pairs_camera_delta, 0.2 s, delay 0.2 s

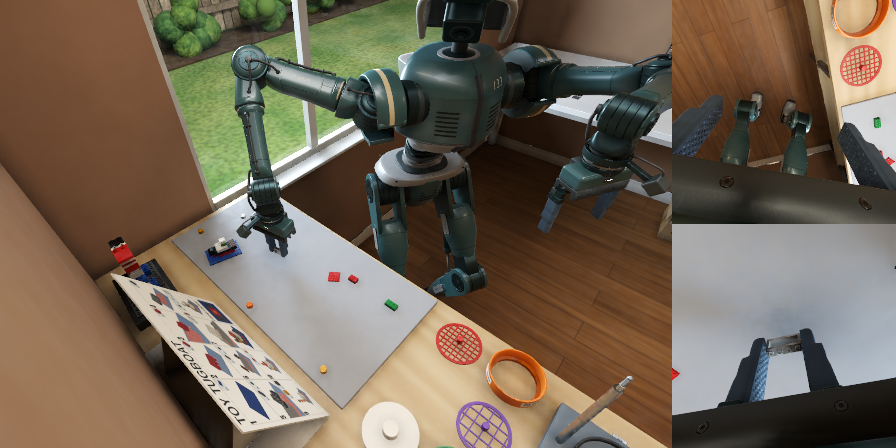R -161 71 1020, 4 72 69, -85 -34 40, 31. L 453 -11 699, 4 73 68, -96 22 -18, 110. Base. Camera 797, -4 -73 -68

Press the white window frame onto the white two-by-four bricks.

R: position x=-98 y=-31 z=-9 rotation rx=+3.0 ry=+11.2 rz=+10.6 grip=-31 | L: position x=+0 y=+0 z=+0 | base forward=+0 left=+0 turn_left=+0.0
